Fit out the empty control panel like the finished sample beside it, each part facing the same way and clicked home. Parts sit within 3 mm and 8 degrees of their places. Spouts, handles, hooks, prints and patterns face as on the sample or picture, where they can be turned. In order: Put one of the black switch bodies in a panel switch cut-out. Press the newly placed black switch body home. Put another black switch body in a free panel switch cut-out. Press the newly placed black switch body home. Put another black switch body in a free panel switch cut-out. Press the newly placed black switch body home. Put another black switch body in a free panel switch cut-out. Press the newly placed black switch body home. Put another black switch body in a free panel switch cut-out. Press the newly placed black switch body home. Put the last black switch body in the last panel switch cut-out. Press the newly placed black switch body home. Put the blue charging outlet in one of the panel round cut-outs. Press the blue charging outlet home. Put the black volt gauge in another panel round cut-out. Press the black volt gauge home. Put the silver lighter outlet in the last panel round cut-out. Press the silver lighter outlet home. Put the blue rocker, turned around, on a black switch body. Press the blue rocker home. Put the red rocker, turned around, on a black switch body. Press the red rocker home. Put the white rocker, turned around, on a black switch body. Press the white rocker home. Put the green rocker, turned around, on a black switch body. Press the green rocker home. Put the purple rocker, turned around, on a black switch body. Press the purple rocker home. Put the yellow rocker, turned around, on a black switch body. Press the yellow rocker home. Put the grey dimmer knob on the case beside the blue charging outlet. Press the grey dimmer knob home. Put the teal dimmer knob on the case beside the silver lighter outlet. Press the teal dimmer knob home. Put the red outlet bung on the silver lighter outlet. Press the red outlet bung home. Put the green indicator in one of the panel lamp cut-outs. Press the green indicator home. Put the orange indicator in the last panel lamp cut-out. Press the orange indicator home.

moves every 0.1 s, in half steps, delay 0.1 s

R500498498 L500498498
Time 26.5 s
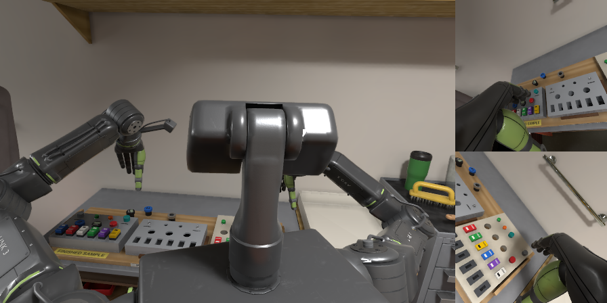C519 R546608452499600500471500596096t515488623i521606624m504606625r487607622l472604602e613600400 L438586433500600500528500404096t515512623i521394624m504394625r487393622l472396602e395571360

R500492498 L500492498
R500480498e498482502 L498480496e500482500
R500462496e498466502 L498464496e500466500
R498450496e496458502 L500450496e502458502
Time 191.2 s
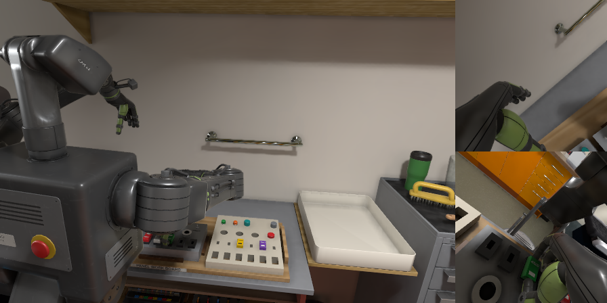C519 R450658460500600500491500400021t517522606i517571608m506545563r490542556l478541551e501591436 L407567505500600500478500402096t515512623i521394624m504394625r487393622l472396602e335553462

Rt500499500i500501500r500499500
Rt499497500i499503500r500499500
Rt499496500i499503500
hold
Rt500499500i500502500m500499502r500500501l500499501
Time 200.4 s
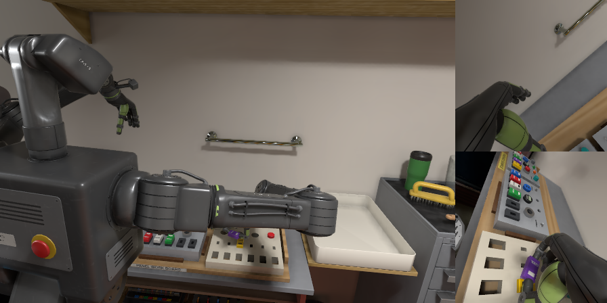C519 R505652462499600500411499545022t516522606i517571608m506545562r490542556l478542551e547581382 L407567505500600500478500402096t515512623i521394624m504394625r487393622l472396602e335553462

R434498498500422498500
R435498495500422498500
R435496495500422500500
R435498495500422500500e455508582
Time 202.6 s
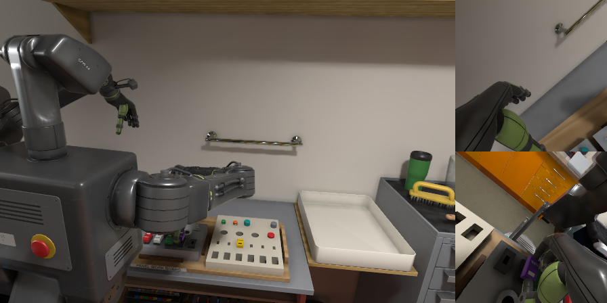C519 R460654458500600500491500400021t516522606i517571608m506545562r490542556l478542551e509587433 L407567505500600500478500402096t515512623i521394624m504394625r487393622l472396602e335553462

hold
hold
R500506500500500498500
R500512500
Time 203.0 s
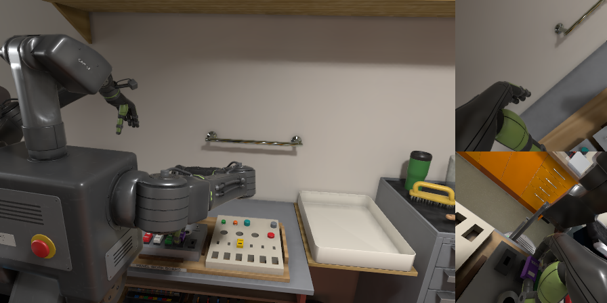C519 R460654458500600500490500400021t516522606i517571608m506545562r490542556l478542551e509587433 L407567505500600500478500402096t515512623i521394624m504394625r487393622l472396602e335553462

R500512498498500498500
R500510496
R500508496
R502506498
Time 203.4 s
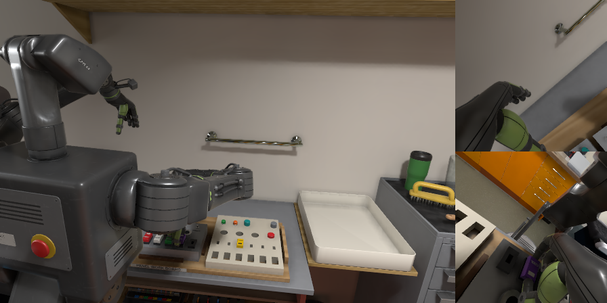C519 R460657459502600499490499400022t516522606i517571608m506545562r490542556l478542551e508589433 L407567505500600500478500402096t515512623i521394624m504394625r487393622l472396602e335553462

R502504498
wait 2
R500500498t500503499i501496499
Rt500500501i500499500
Rt500498500i500502500
Rt498496500i499504500
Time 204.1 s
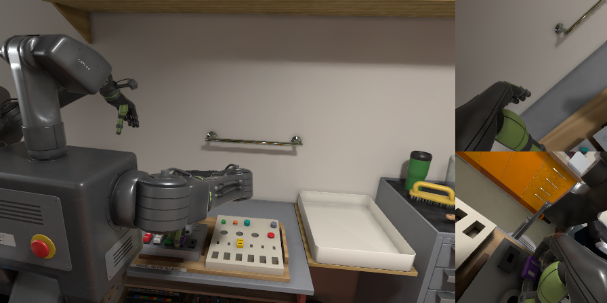C519 R460658459502600499490499400022t517522607i517572608m506545562r490542556l478542551e507589433 L407567505500600500478500402096t515512623i521394624m504394625r487393622l472396602e335553462

hold
Rt500498500m500500501
Rt501500500m500499505r500498503l500499501
R500496498m500499506r500498506l501498505
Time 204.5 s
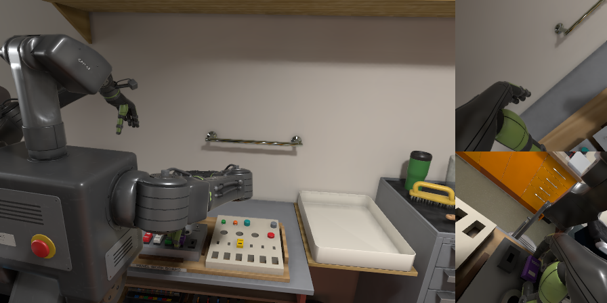C519 R460658459502600499490499400027t515518606i516575608m506545563r490542556l478542551e507589433 L407567505500600500478500402096t515512623i521394624m504394625r487393622l472396602e335553462

R500488498m500500506r500499505l500498504
R502476498m500500506r500500503l501498506
R501474488m500499505r500500502
R498484472502500502500r500500502l501500504
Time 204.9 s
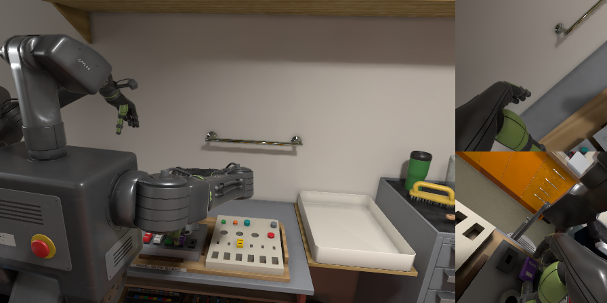C519 R460655458502600499490499400027t516518606i516575608m506544571r490540562l479539557e508588433 L407567505500600500478500402096t515512623i521394624m504394625r487393622l472396602e335553462

R499496466m500500502r500500502l500500502
R500504474r500500502
R501510486r500500502
R499516494r500500502
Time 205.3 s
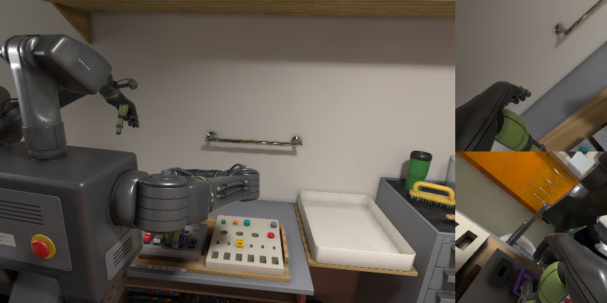C519 R460655453501600500490500400026t516518606i516575608m506544574r490540565l478539559e512588431 L407567505500600500478500402096t515512623i521394624m504394625r487393622l472396602e335553462

R500518496
R501524494e494506502
R501528494
R501530492t500498501
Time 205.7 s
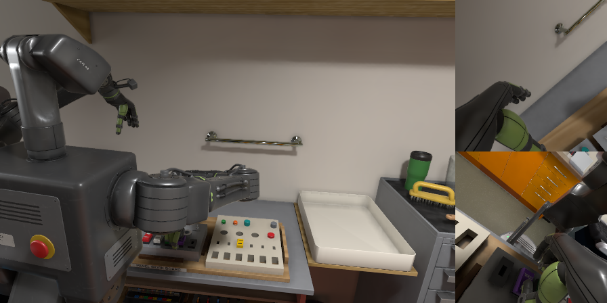C519 R460656453501600502490502401025t516520605i516575608m506544574r490540566l478539559e512588431 L407567505500600500478500402096t515512623i521394624m504394625r487393622l472396602e335553462

R501532492
Rt499497502
hold
Rt499496502
Rt499495503
R501518490
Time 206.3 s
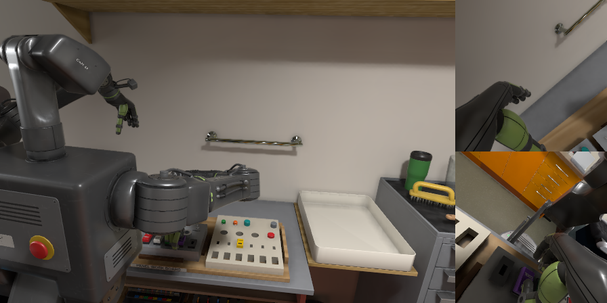C519 R460656454501600503490503401024t517520605i516575608m506544574r490540566l478539559e512588431 L407567505500600500478500402096t515512623i521394624m504394625r487393622l472396602e335553462

R501496490
R508484495494510501500t499496502
R518478502496530500500
R530482503498550500500t500501499
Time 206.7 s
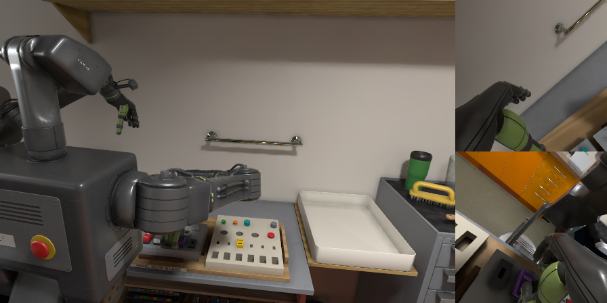C519 R460654453501600501487501401029t516516608i516575608m506544574r490540566l478539559e513588430 L407567505500600500478500402096t515512623i521394624m504394625r487393622l472396602e335553462

R541490505500566500500t501503499e553496457
R545496506500574502500e558494449
R547498510500578502500
R547498510500578500500
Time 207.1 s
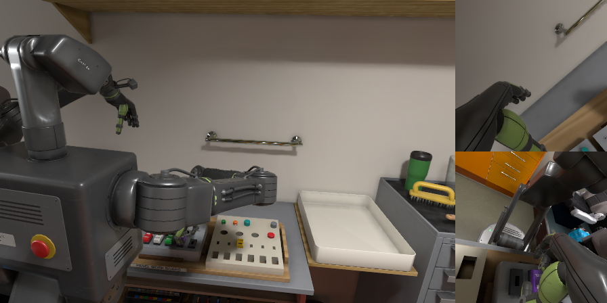C519 R468652455501600500444500417027t516518607i516575608m506544574r490540566l478539559e525586422 L407567505500600500478500402096t515512623i521394624m504394625r487393622l472396602e335553462

R547496510502576500500
R545498508502576500500
R545498506502576500500e543488434
R547498506500576500500e538486433
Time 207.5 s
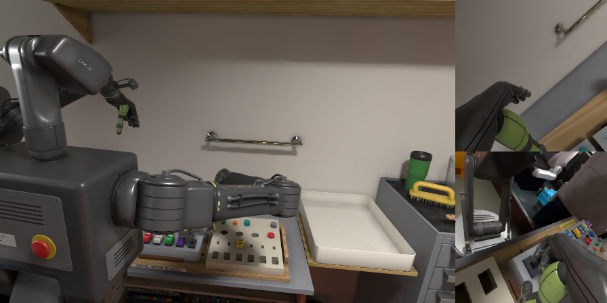C519 R478652458500600500407500463026t516518607i516575608m506544574r490540566l478539559e536586407 L407567505500600500478500402096t515512623i521394624m504394625r487393622l472396602e335553462

R547498508500576502500e533486435
R545498508502576500500
R545498508502576500500
R545498506500578500500
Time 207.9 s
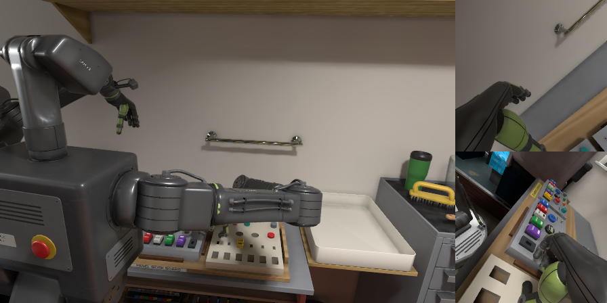C519 R489652460500600500402500520026t516518607i516575608m506544574r490540566l478539559e544583393 L407567505500600500478500402096t515512623i521394624m504394625r487393622l472396602e335553462

R545498506500578500500
R541496509502576500500
R541496507502574500500
R541496507500572500500
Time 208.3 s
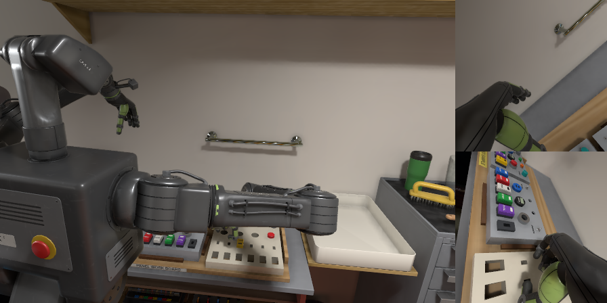C519 R499652462499600500430499571026t516518607i516575608m506544574r490540566l478539559e548580381 L407567505500600500478500402096t515512623i521394624m504394625r487393622l472396602e335553462

R541498507500574500500
R541502507500574500500
R539510507502572500500
R533520507502560500500
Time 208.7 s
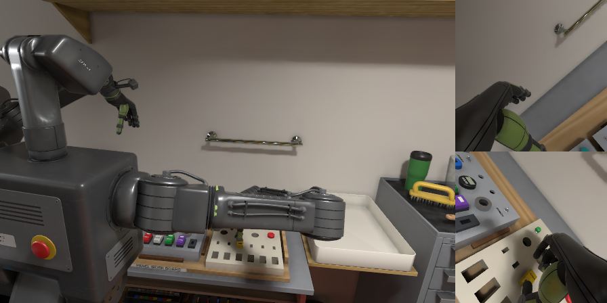C519 R508652464499600500477500597026t516518607i516575608m506544574r490540566l478539559e548579376 L407567505500600500478500402096t515512623i521394624m504394625r487393622l472396602e335553462

R518530504500538500500
R508530501500518498500
R502516500
hold
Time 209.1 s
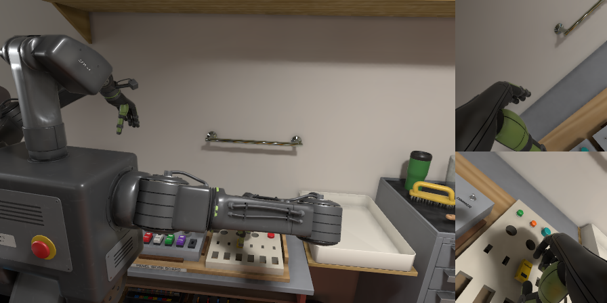C519 R513658465499600500508500600026t516518607i516575608m506544574r490540566l478539559e548583377 L407567505500600500478500402096t515512623i521394624m504394625r487393622l472396602e335553462

R498498498
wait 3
R496498498
hold
hold
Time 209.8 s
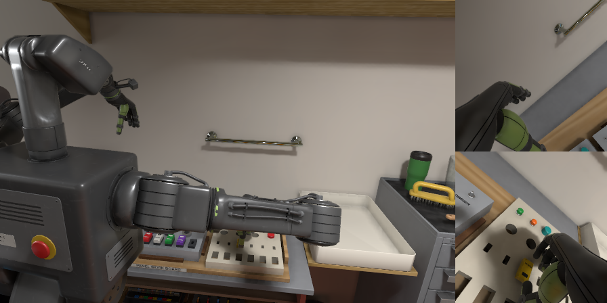C519 R513659465499600501508500600026t516518607i516575608m506544574r490540566l478539559e548583377 L407567505500600500478500402096t515512623i521394624m504394625r487393622l472396602e335553462

R498496498
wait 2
R498506500500502500500
R498518500500504500500
R498522498500504500500
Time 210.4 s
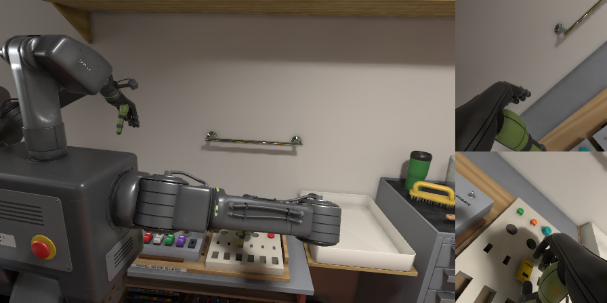C519 R513660465499600501509500600026t516518607i516575608m506544574r490540566l478539559e548584378 L407567505500600500478500402096t515512623i521394624m504394625r487393622l472396602e335553462

R498520498
R498512498
hold
hold
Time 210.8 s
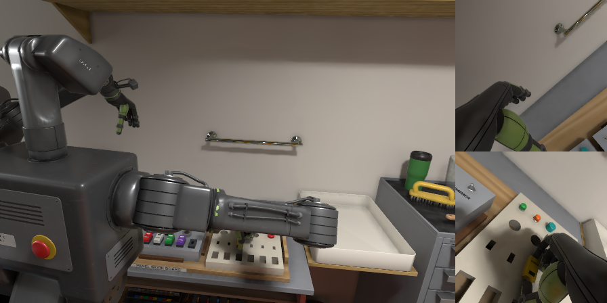C519 R513664465499600500511500599026t516518607i516575608m506544574r490540566l478539559e547586379 L407567505500600500478500402096t515512623i521394624m504394625r487393622l472396602e335553462

Rt500503499i500496499
Rt501505500i501495500
Ri501495500
Rt500499500i500499500
Rt499501499i500497499m500500499r500500499
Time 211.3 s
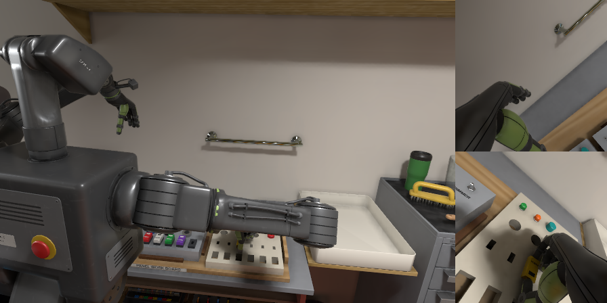C519 R513664465499600500511500599022t517521607i517572608m506544574r490540566l478539559e547586379 L407567505500600500478500402096t515512623i521394624m504394625r487393622l472396602e335553462

Rt500504498i501495497m500500497r500500497l501500497
Rt500506498i501493497
Rm500500497r500500497
Rt500507498i501492498m500500497r500500497l501501497
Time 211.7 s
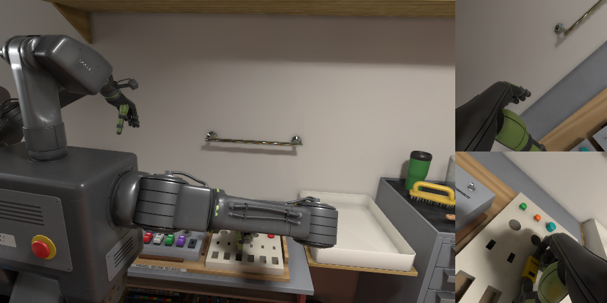C519 R513664465499600500511500599021t517521606i517571607m506544572r490540564l479539557e547586379 L407567505500600500478500402096t515512623i521394624m504394625r487393622l472396602e335553462

Rm500500497r500500497
Rm500500497r500500497l500500498
Rm500500497r500500497l500500498
R498494498
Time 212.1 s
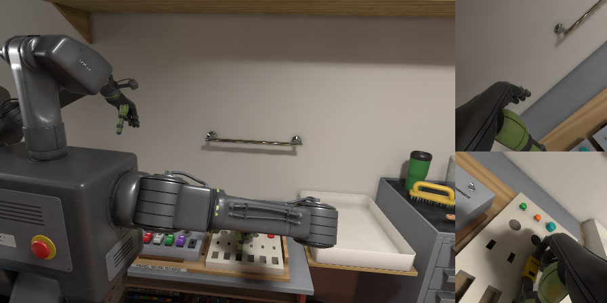C519 R513664465499600500511500599021t516522606i517571608m506544568r490540560l479540554e547586379 L407567505500600500478500402096t515512623i521394624m504394625r487393622l472396602e335553462

R498488498m500500497r500501498l500501498
R498482500
R498474498
R494460499502490500500m500501498r499501499l500501499
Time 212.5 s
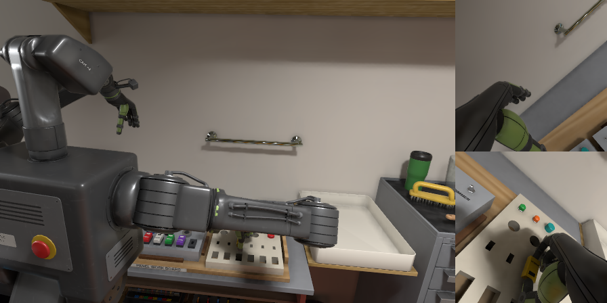C519 R513662465499600500511500599021t516522606i517571608m507544565r490541558l479540552e547585378 L407567505500600500478500402096t515512623i521394624m504394625r487393622l472396602e335553462

R488446499500478500500
R478454496500458500500
R469474495500438500500r500501499
R465488495500432500500
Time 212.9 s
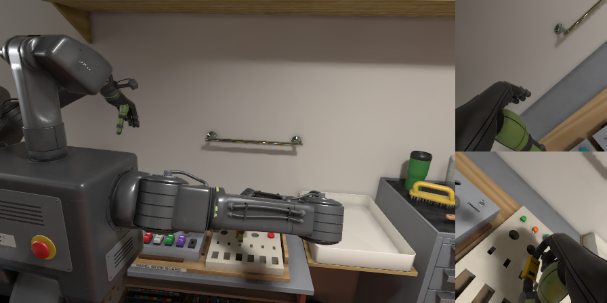C519 R510653465499600501493499600021t516522606i517571608m506545563r490541557l478541551e548581376 L407567505500600500478500402096t515512623i521394624m504394625r487393622l472396602e335553462

R467494495500432500500e498486524
R465498495500430500500e497492530
R463496495500426500500e493504537
R461498493498424500500e490516543
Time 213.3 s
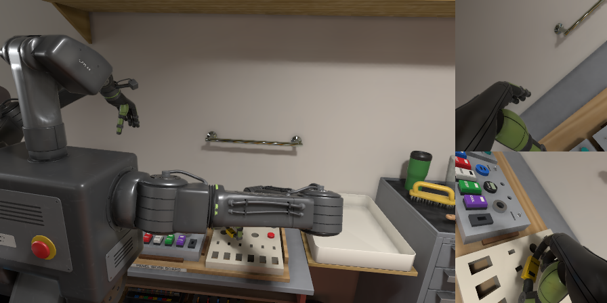C519 R504652464499600500445499583021t516522606i517571608m506545563r490542556l478541551e548578379 L407567505500600500478500402096t515512623i521394624m504394625r487393622l472396602e335553462

R461498493500422500500
R459498493500420500500
R459496493500422500500
R459498493500422500500
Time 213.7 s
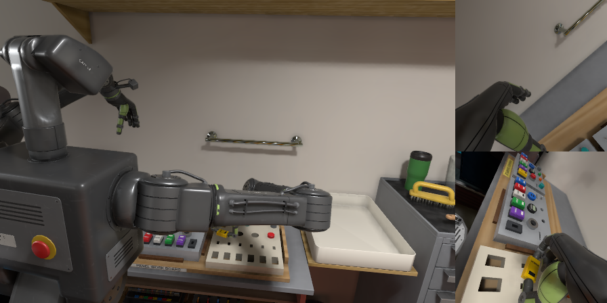C519 R496652463500600500408500539021t516522606i517571608m506545563r490542556l478541551e545582389 L407567505500600500478500402096t515512623i521394624m504394625r487393622l472396602e335553462

R459498493500422500500e470510569
R459498491500420500500
R461498493500422498500
R461498491500422498500
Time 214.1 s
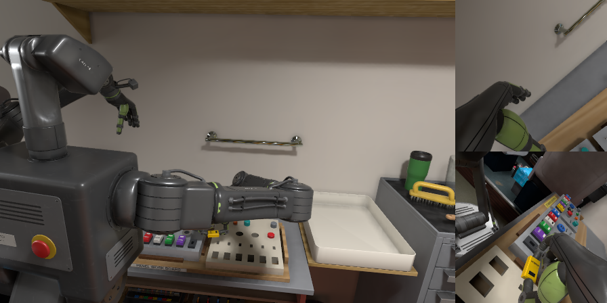C519 R487652461500600500402500480021t516522606i517571608m506545563r490542556l478541551e539585403 L407567505500600500478500402096t515512623i521394624m504394625r487393622l472396602e335553462

R461496491500422500500e454500568
R461498491498422500500
R461498491498422498500
R463500491500424498500e445490561
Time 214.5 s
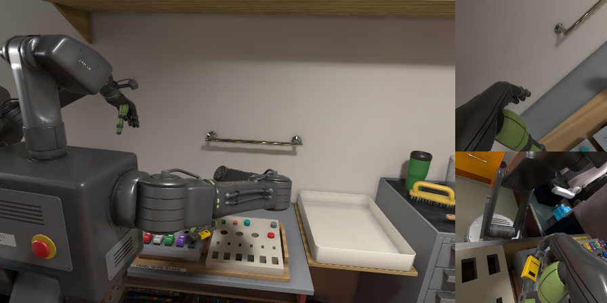C519 R479652460500600500430500428021t516522606i517571608m506545563r490542556l478541551e529586417 L407567505500600500478500402096t515512623i521394624m504394625r487393622l472396602e335553462

R465500493500428500500
R469502493500438500500
R479506494500456500500
R488508495500474500500
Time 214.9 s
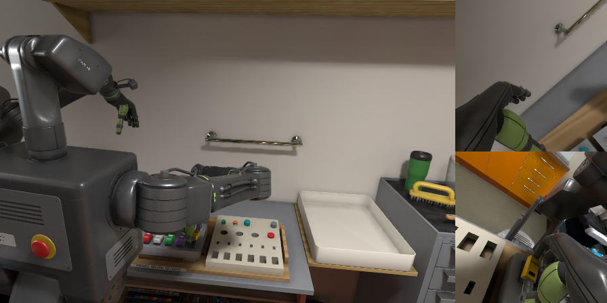C519 R472653458500600500477500403021t516522606i517571608m506545563r490542556l478541551e518585427 L407567505500600500478500402096t515512623i521394624m504394625r487393622l472396602e335553462

R496504494500488500500
hold
R500498498
hold
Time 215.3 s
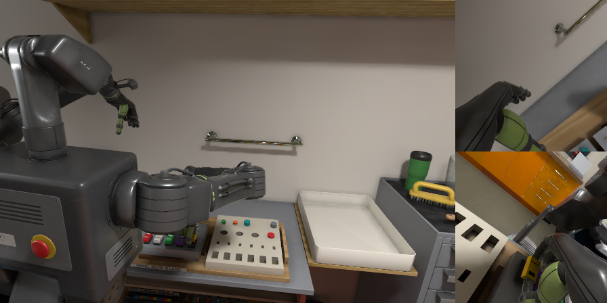C519 R470654458500600500490500401021t516522606i517571608m506545563r490542556l478541551e516585429 L407567505500600500478500402096t515512623i521394624m504394625r487393622l472396602e335553462

R500500498
R500508498498502500500
R500512498498502502500
R500512498
R502508498
